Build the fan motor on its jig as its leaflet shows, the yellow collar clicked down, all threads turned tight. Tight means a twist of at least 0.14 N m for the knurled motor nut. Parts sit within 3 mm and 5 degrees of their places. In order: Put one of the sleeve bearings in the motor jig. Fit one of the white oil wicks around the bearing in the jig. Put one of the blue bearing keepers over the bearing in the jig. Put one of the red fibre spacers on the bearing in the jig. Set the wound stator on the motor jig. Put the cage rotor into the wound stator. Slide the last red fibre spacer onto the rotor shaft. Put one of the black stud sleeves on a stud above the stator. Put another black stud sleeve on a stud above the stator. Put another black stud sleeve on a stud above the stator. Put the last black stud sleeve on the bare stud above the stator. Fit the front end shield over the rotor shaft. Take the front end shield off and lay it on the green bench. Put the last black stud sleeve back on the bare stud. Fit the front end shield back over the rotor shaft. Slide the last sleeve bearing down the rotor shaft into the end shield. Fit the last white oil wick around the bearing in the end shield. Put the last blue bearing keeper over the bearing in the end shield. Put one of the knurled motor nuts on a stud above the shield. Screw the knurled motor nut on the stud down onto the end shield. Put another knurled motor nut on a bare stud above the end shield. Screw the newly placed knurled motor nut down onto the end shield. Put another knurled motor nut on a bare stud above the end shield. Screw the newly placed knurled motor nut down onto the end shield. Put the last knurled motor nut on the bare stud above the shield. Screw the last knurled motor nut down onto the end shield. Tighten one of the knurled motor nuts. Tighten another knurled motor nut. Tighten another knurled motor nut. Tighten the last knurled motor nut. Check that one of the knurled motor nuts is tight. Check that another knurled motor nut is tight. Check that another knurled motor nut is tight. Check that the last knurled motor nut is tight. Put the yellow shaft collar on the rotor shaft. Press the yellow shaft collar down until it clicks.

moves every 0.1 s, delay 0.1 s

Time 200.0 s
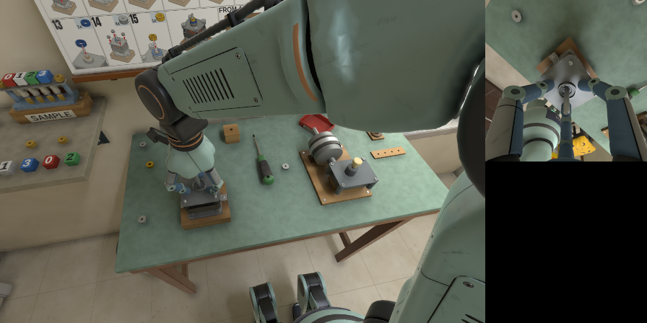C554 R479610317498600499585503553043t500470647i525515646m475515646e541510268

R499501505
R499501504i501500501m499501500
hold
R501501496
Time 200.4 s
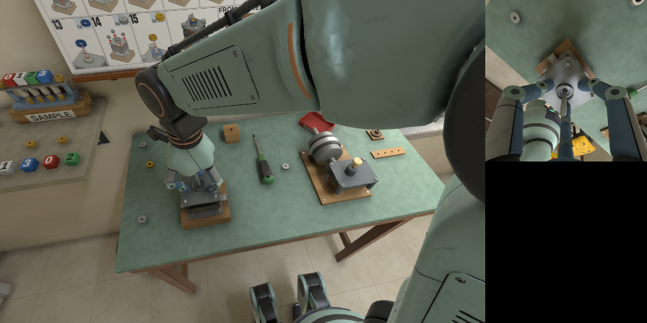C554 R479611318498600498585503553043t500470647i525515646m474514646e541511269

R502501491
R502502492i502500501
R500502496
R497502501
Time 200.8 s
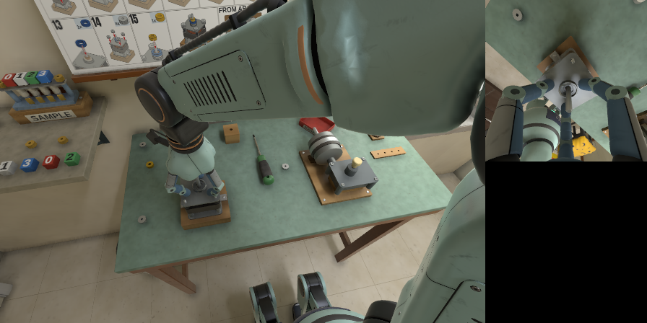C554 R479610315497600499585503553045t500470647i527515647m474515646e542510267

R495502503i500500501
R495502503
R498502501
R504501501i503499501m501500500
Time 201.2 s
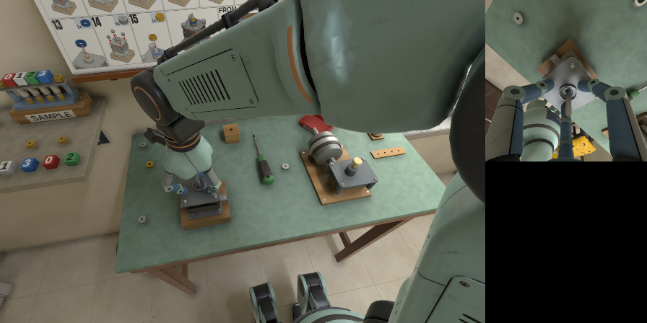C554 R478610316498600499585503553044t500470647i524516646m473515646e541511268

R509501502
R508502502i503501501
hold
R498502499i502504501
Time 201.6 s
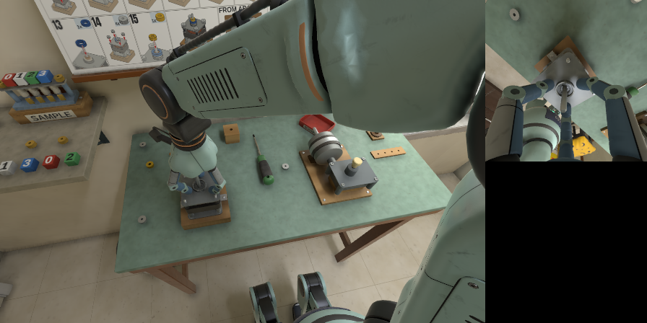C554 R480610317497600499585503553043t500470647i526512646m474515646e542510268

R496503499
R497502499i502504501
R498500500
R499498500m499500501
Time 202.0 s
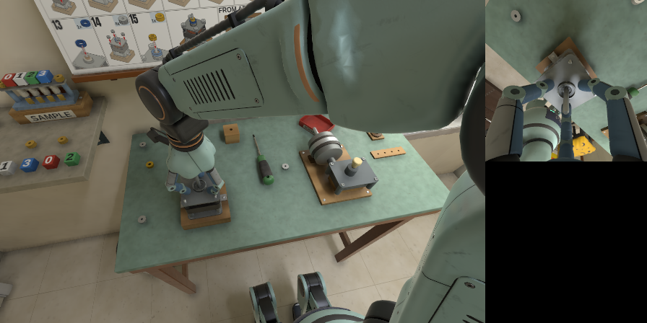C554 R479610317498600499585503553044t500470647i526516647m474515646e541510268

R500496500i503501501
R500496500i501499500
Ri499498500
hold
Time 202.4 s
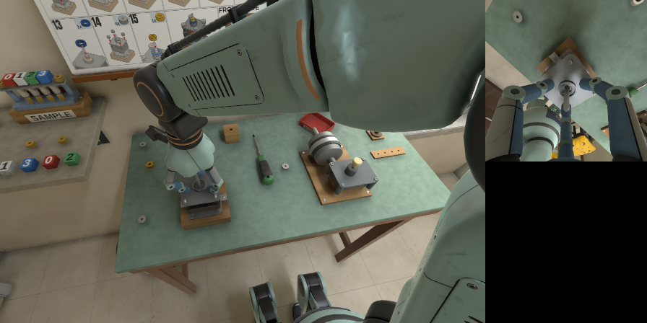C554 R479609316498600498585503553046t500470647i527516647m473515647e542510268

hold
R501503500
R500505500
R500504500
R500502501
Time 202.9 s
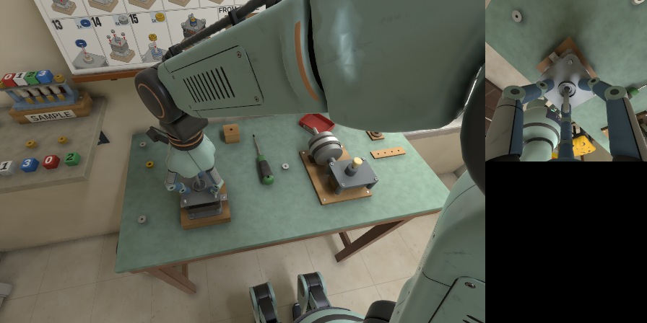C554 R479610317498600499585503553045t500470647i526515647m473515647e541510268

R500502502i500500499
R499502504m501500500
R499502504m501500499
Rm502500499
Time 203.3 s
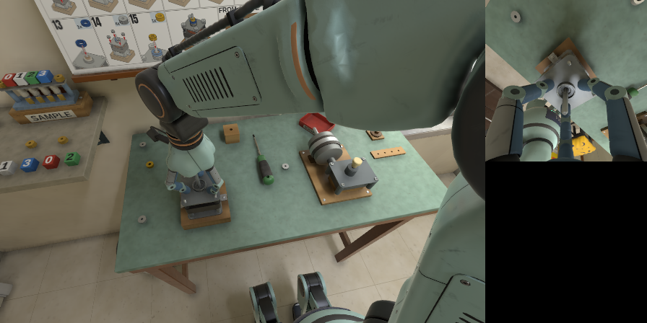C554 R479610318498600498585503553044t500470647i526515646m473514647e541511269

R500502496
R501501491i501501501m501501500
R501501492
hold
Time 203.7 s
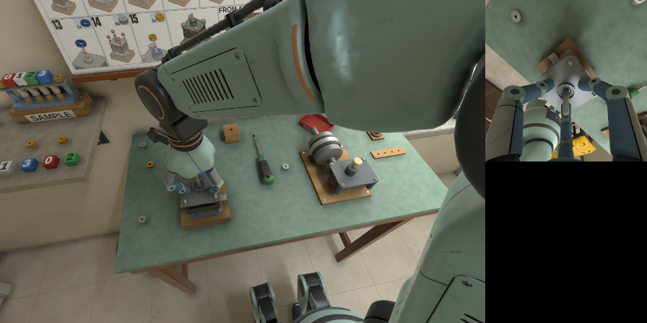C554 R479611316498600499585503553044t500470647i526515646m475515646e542510267

R498501501
R495501503i499500501
R495501503
Rm499500501
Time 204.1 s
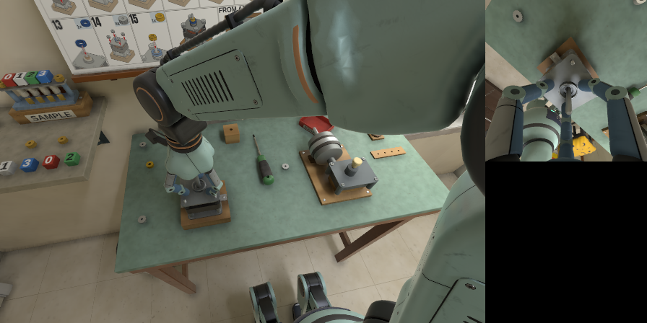C554 R478611316498600499585503553043t500470647i524516646m475515646e541511268

R504501501
R509501501i503499501
R508502501i503500501
Ri503501501
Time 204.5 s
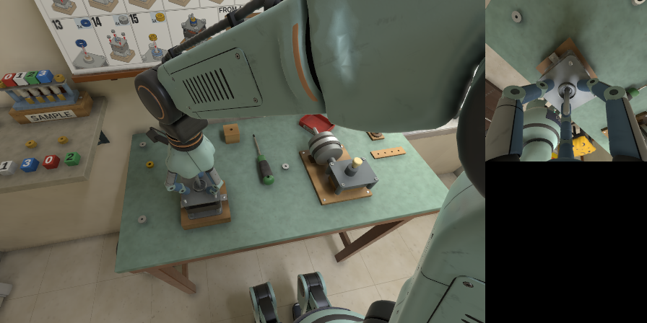C554 R480610317497600499585503553043t500470647i525513646m475514647e542510268

R499503500i503503501m499501500
R496503500
R496502500i503504502
R498500500
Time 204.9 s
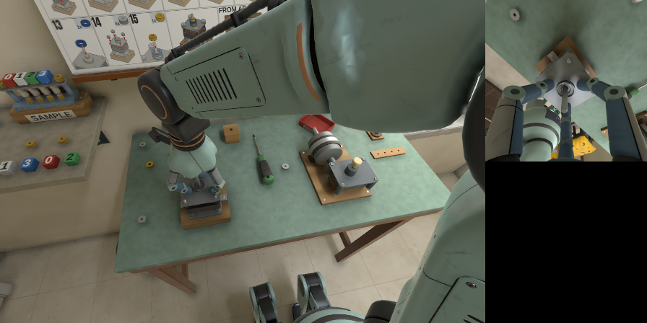C554 R479611317498600499585503553043t500470647i525514646m474515646e541510268

R499498500
R500496500i504502501
R500496500i502500500
Ri499499499
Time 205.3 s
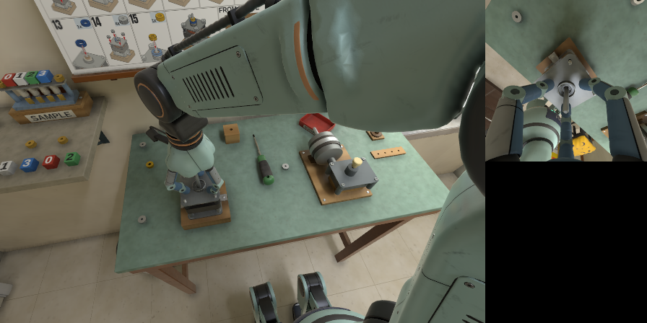C554 R479609317498600499585503553046t500470647i528517648m474515646e542510268

hold
Ri498499499
R500498500
R500489500
R500479500t500505500i495497500m505497500
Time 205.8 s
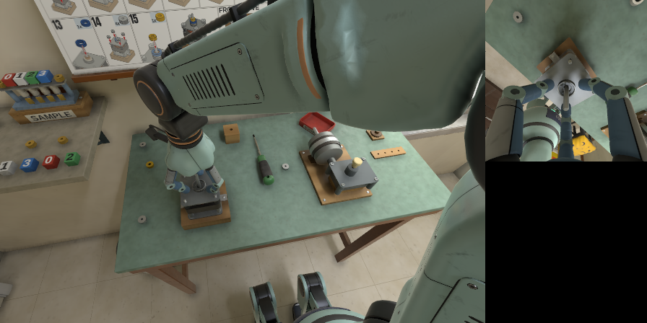C554 R479608317498600498585503553045t500470647i526515647m474515646e542510267

R500471500m508495500
R498469502t500505500i495497500m504498500
R491479511501499500500t500505500i495497500m504498500
R483492522503498500500t500504498i495497498m504498498
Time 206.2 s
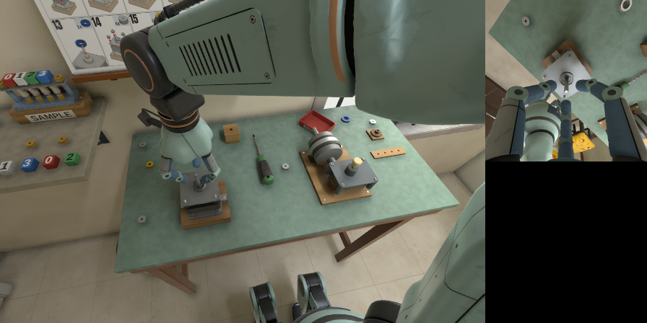C554 R478596318497600499585503553033t500475647i522512647m479512647e543509266

R474506534505497500500t500515493i481489490m519489490
R468516542507497501500t500506498i493496497m507496497
R468529543508496501500t500513495i484491491m515491492
R470538539509495501500t500492504i508504505m492505505
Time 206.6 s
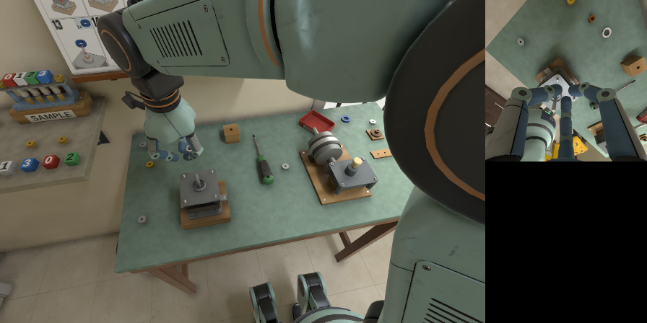C554 R467600333497600506582499557008t500486643i509505642m491505641e531516276

R472544536510495501500t500493504i509505506m491505506
R474545534510495501500i511507506
R477542531509496500500
R479537528508496500500
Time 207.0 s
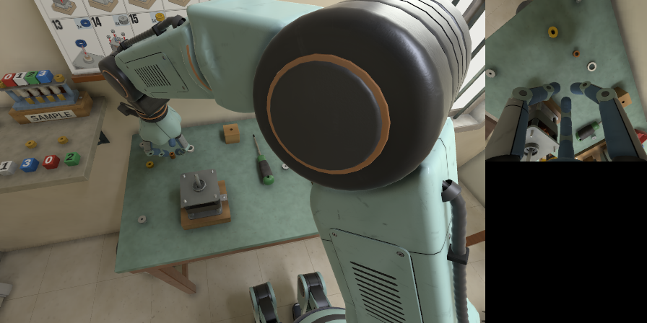C554 R455618348496598519578491562023t500480647i517509646m484509647e519527286

R485529521506497501500
R491520514
R496510507
R499504501501500500500
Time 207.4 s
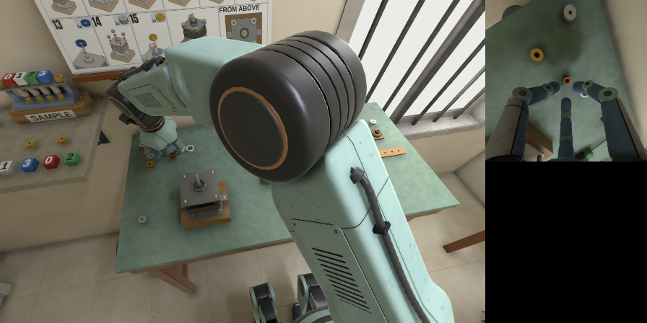C554 R449629357495597525576488564025t500480647i518510647m483510647e513533291

hold
hold
R499506502
R498512503
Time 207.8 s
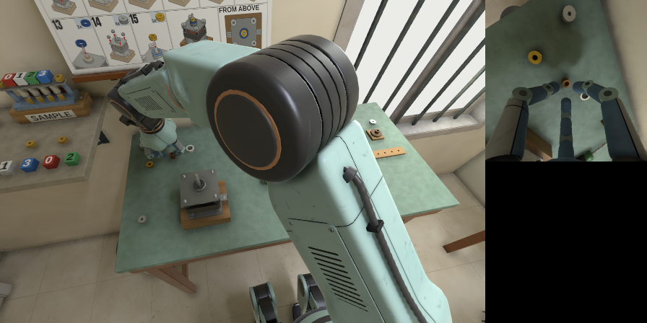C554 R449629357495597525576487564025t500480647i518510647m483510647e513534291

R499514504
R500512503
R499509502
R499506502
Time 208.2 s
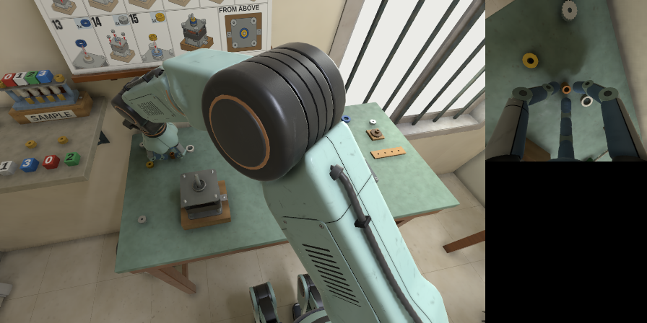C554 R449635358495597525576487564025t500480647i518510647m483510647e511536292

R500503501
hold
hold
Rt500506500i496497500m505497500
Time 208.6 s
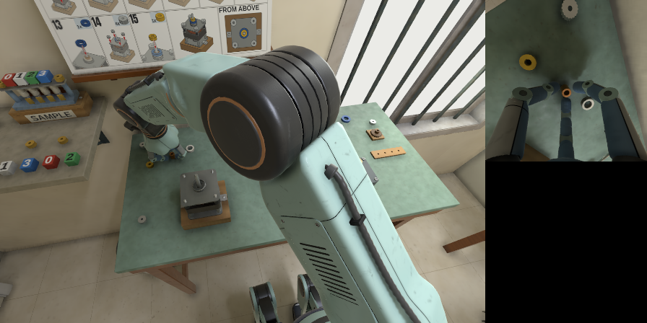C554 R449636358495597525576487564025t500480647i518510647m483510647e511537293

hold
Rt500506500i496497500m505497500
Rt500506500i495498500m506497500
Rt500506500i495498500m505497500
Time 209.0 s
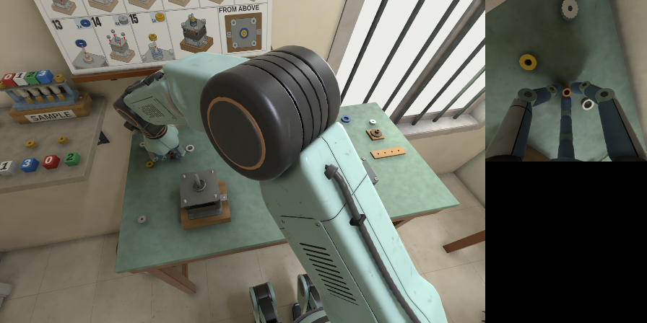C554 R449636358495597525576487564014t500486647i514508647m488507648e511537293

Rt500502499i498499499m503498498
R500501499t500502498i497498498m504497497
R502501496
R504500491m504498498
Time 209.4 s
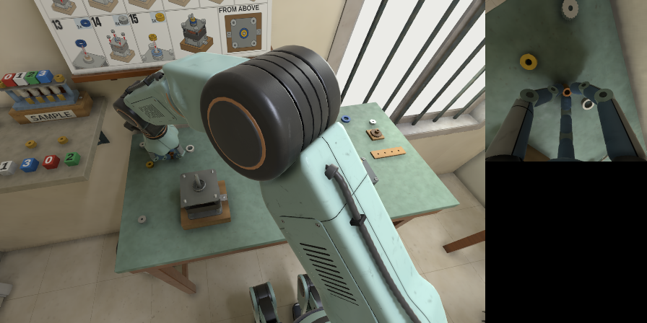C554 R449636358495597525576487564013t500487647i514508647m488507647e512536292

R508500484
R511500478
R512500475
R511500476
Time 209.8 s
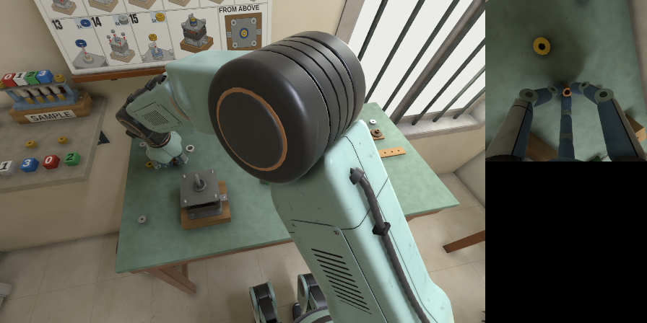C554 R453636349495597526576487564013t500487647i514508647m489507647e515530288

R509500482
R506500488
R503500494
Rt500502500m502499499
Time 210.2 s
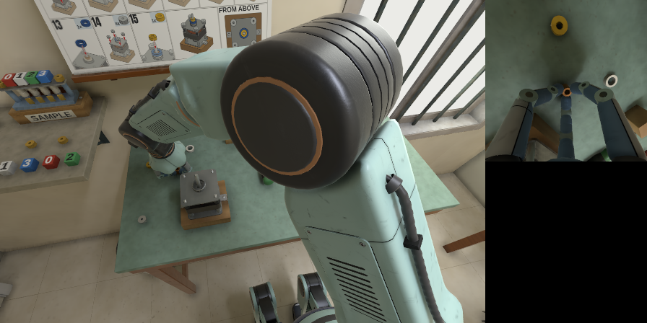C554 R456636343495597526576487564013t500487647i514508647m489507647e517527285

Rt500501500i499499500m501500500
Rt500499500i501501500m499501500
Rt500497500i503502500m497502500
Rt500495500i505503500m496502500
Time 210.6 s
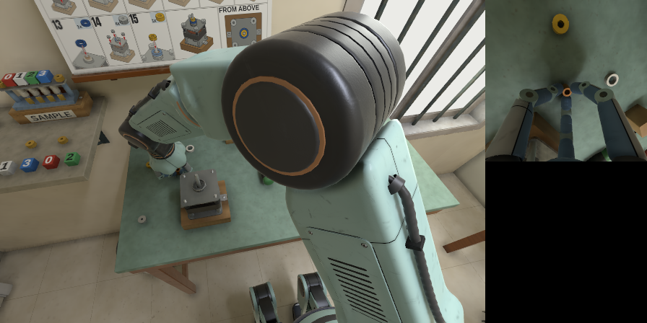C554 R456636343495597525576487564015t500485647i515508647m487508647e517527285

Rt500494499i505503499m494503499
Ri502501500
Rm497501500
Rt500499500m499500500
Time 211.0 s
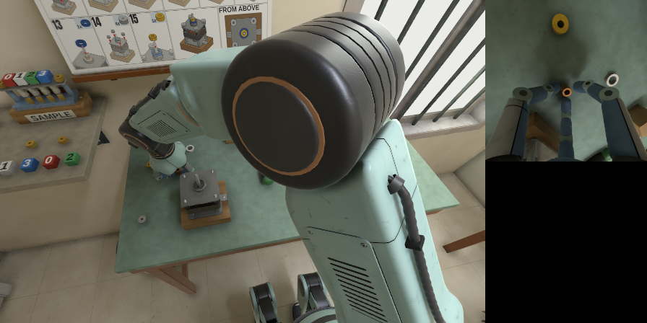C554 R456636343495597525576487564026t500479646i518510647m482510647e517527285

Ri499500500
hold
R500499500
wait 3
R500492499
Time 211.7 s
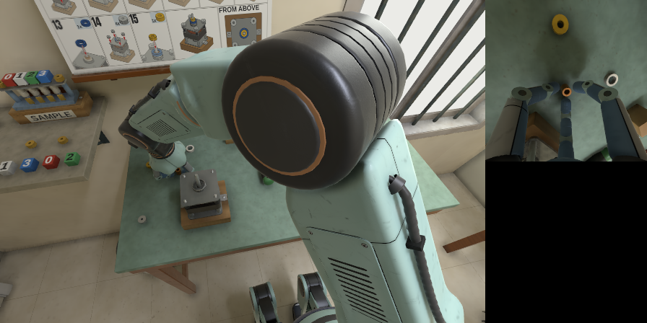C554 R456636343495597525576487564026t500479646i518511647m482510647e518527285

R501484498499500500500
R501479495494500499500
R501479494489500497500
R500484501485500497500
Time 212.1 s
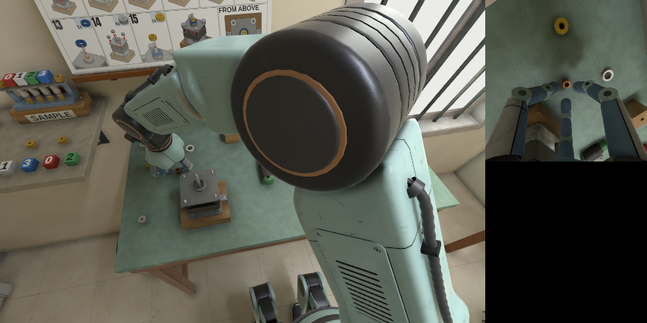C554 R456628341497598517576491564026t500479646i518511647m482510647e519525284

R498491509484500497500
R498503509488500498500
R499511505494500499500
R500509501498500500500
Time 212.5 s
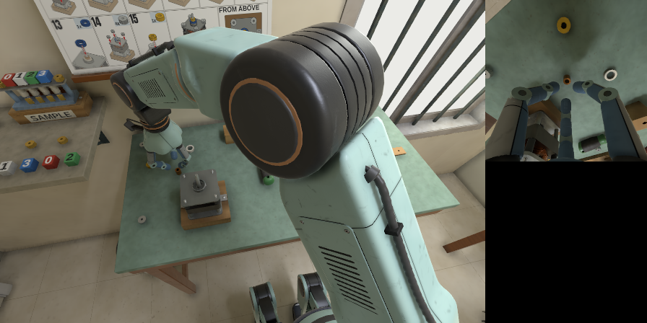C554 R456628344500600500576500565026t500479646i518511647m482510647e516531290

hold
R500501500
hold
R500501500
R499506501
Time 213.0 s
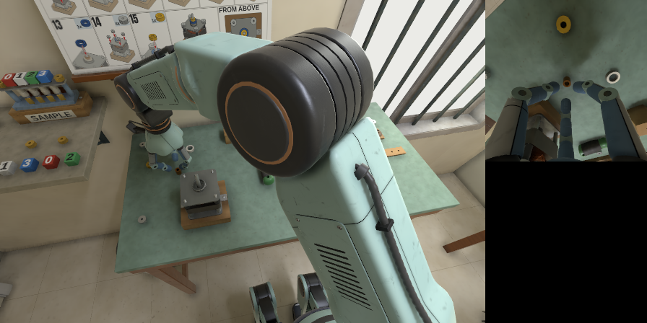C554 R456629344500600500576500565026t500479646i518511647m482510647e516532291

R499513501
R499515501
R500513500
R500509500
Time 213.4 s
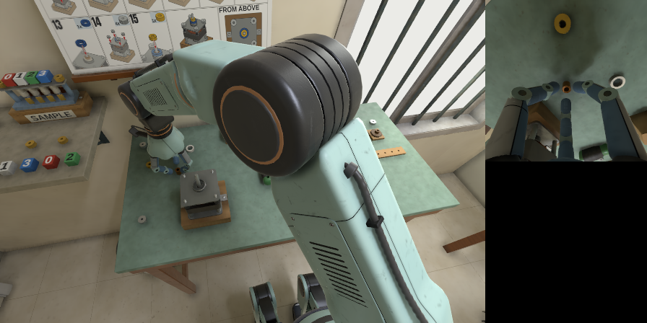C554 R456634344500600500576500565026t500479646i518511647m482510647e514534292

R500507500
hold
hold
Rt500504500i495497500m505498500
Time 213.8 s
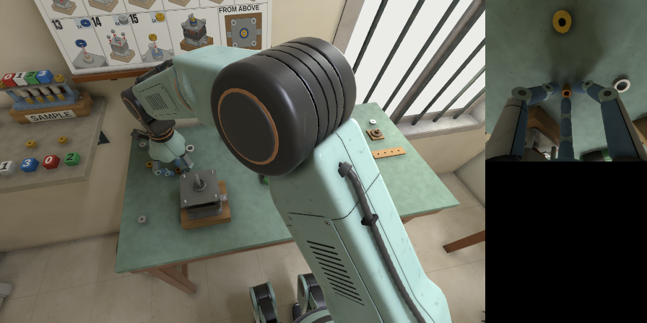C554 R456636344500600500576500565026t500479646i518511647m482510647e514535293

hold
Rt500505500i495497500m505498500
Rt500504500i495497499m505497499
Rt500504501i495497500m505497500
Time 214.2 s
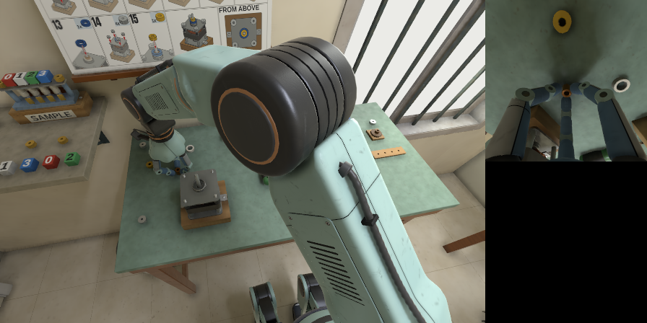C554 R456636344500600500576500565015t500484646i513508647m487508647e514535293

Rt500505500i495497500m502498500
Rt500502499i497498498m503498498
Ri497498497
hold
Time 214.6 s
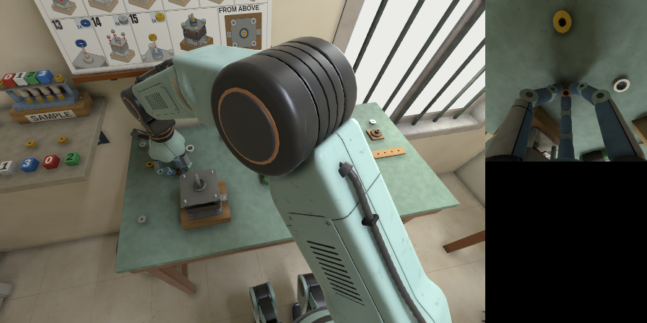C554 R456636344500600500576500565013t500485647i512507647m487507647e514535293

R500497500
R500492500
R500487500
R500484500
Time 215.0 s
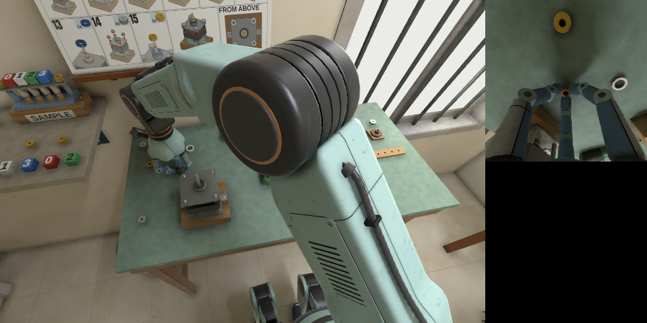C554 R456633344500600500576500565013t500485647i512507646m488507646e515533292

R500488500
hold
hold
hold
R501491499
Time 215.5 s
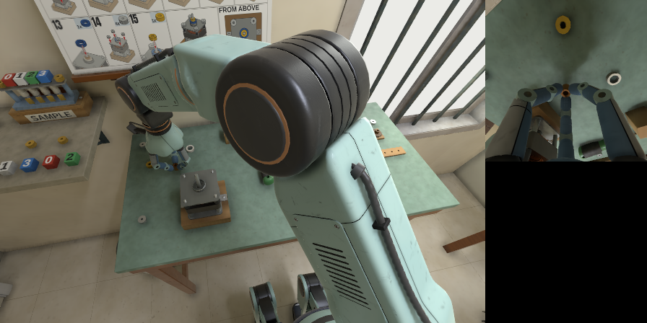C554 R456630344500600500576500565013t500485647i512507646m488507646e515532291

R503480497
R507468491
R512459486
R515452482
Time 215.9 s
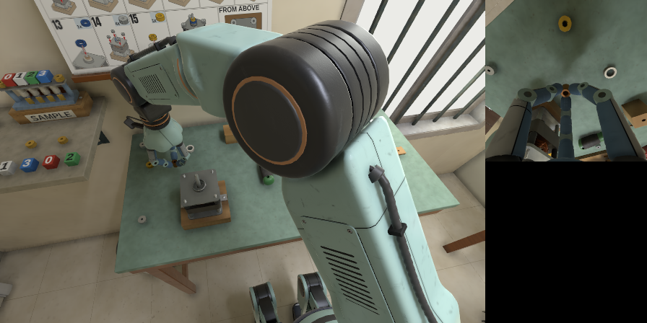C554 R458620341499600500576500565013t500485647i512507646m488507646e521526286

R517449480
R519450478
R521452476
R524460472
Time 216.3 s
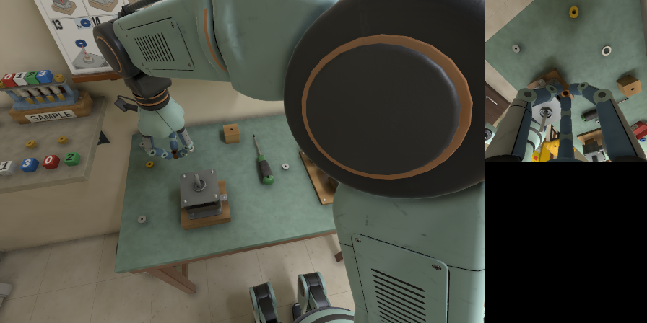C554 R466598332499600501576500565013t500485647i512507646m488507646e532516275

R526471470
R525486471i498499499m503500499
R522499474
R514509483
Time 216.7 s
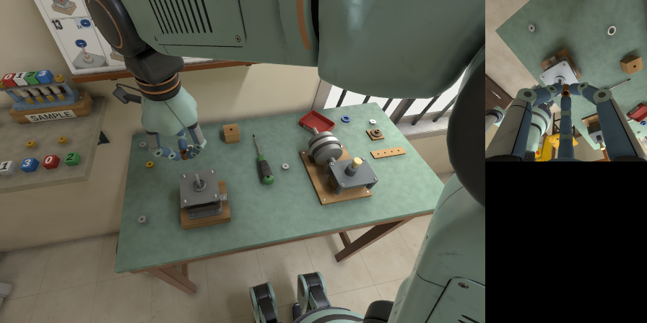C554 R476588320499600501576500565013t500485647i512507647m488507646e544509265

R506513492
R501510498
hold
hold
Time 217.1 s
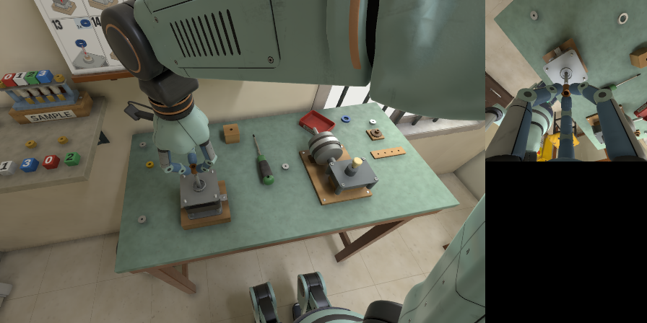C554 R479593317500600500576500565013t500485647i512507647m488508646e545509264

hold
R500504501
R499507501
R499507501t500502499m502498499
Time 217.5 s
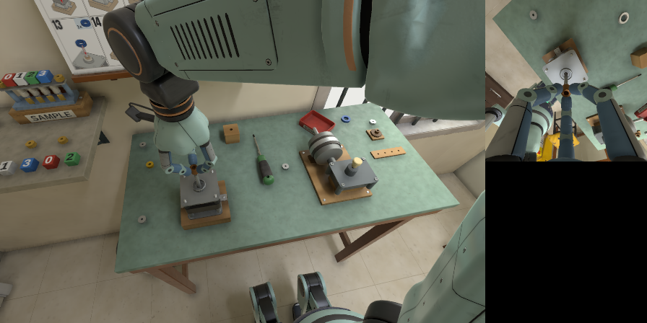C554 R479594317500600500576500565013t500485647i512507647m488508646e545509265

R500506500
R500505500
R500505500
R500509500
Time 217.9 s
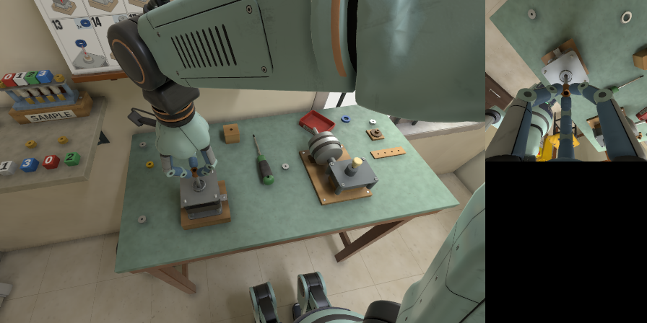C554 R479597317500600500576500565013t500485646i512507647m488507646e544509265

R500515500
R500518500
R500518500
R500517500
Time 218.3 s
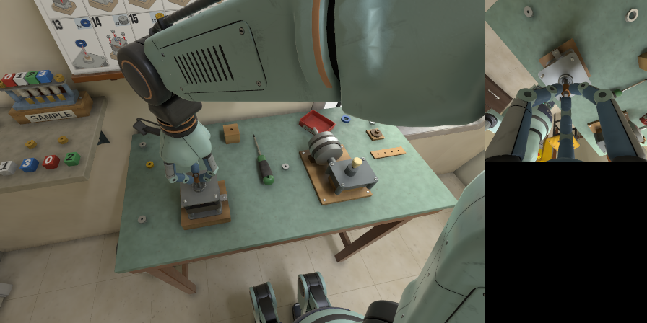C554 R479604317500600500576500565013t500485646i512507647m488507646e542510267

R500516500
R500512500
R500507499
R500503500
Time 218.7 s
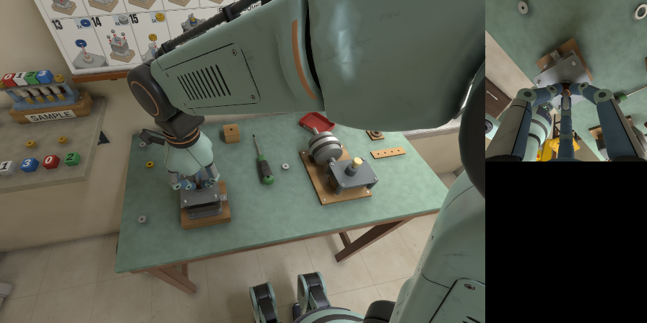C554 R479609317500600500576500565013t500486646i512507646m488507646e541510268

Rm502499499
Rt500501500i499500500m501500500
R500501500t500499500i501501500m499501500
Rt500496500i503502500m497502500
Ri504502500m496502500
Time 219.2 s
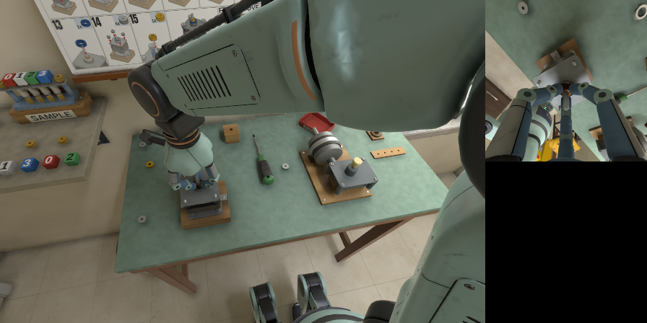C554 R479609317499600500576500565014t500484646i512507646m487507646e541510268

Rt500497500
Rt500499500
Ri503502501m497502501
Ri503502501
Ri503502501m497502501
Ri503501501
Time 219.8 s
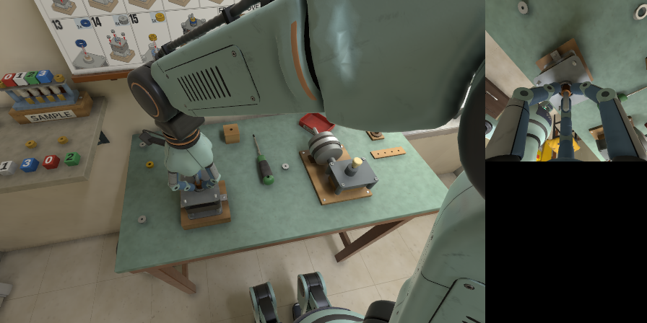C554 R479609317500600500576500565020t500482646i515509646m485509646e541510268

R500499500i503501501
R500489500i500500501m497502502
R500478500t500504500i496498500m502499501
R500471500m504497500
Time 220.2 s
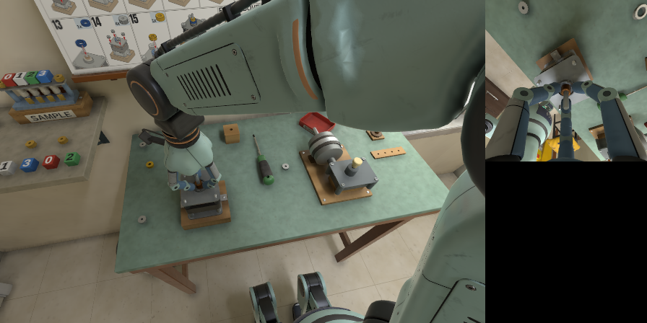C554 R479606317500600500576500565023t500482646i517510647m482510647e542510267

R499470504500499499500t500504500i495497499m506497499
R495483515502497499500t500504500i495497499m506497499
R490498529504494498500t500504501i496497500m505497500
R485512542507490497500t500504500i496498500m504497500
